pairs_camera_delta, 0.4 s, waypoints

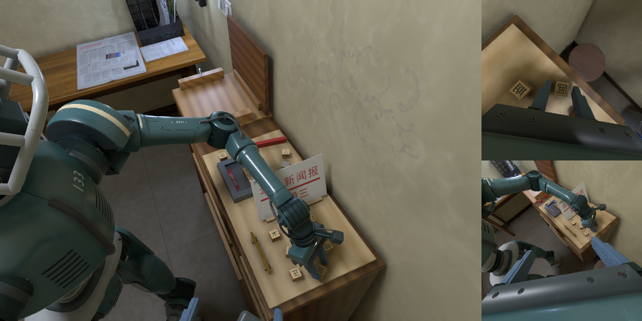R -8 218 435, 8 -14 99, 99 10 -7, 110. L 212 286 821, 42 78 47, -60 63 -50, 40. Base. Camera 1697, -8 -67 -74

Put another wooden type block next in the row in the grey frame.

R: position x=+0 y=+0 z=+0 | L: position x=+1 y=+3 z=+2 rotation rx=+0.0 ry=+0.0 rz=+0.0 | base forward=+0 left=+0 turn_left=+0.0
